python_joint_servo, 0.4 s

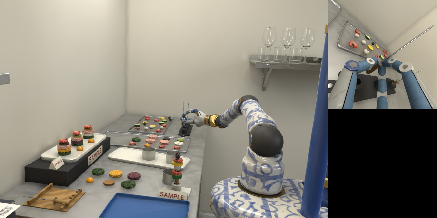R joints 87 74 21 53 95 47 -60, 415 -718 103, 89 -45 -7, -41 -86 31, 8, tips 0 -18 147, 8 4 146, -7 4 146. Torso joints 505. Base. Camera 241 1019 498, 17 -97 -20, -98 -18 4
arm.servo_j([1.512, 1.285, 0.359, 0.916, 1.657, 0.828, -1.054])
arm.gripper.move(0.008)
arm.move_thumb(0.000, -0.018, 0.147)
arm.move_index(0.008, 0.004, 0.146)
arm.move_middle(-0.007, 0.004, 0.146)
torso.move(0.505)
base.move(0.000, 0.000, 0.000)

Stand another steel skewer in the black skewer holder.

arm.servo_j([1.512, 1.284, 0.360, 0.919, 1.658, 0.828, -1.056])
arm.gripper.move(0.000)
arm.move_thumb(0.000, -0.003, 0.139)
arm.move_index(-0.002, -0.009, 0.138)
arm.move_middle(0.002, -0.005, 0.139)
base.move(-0.006, -0.060, -0.002)
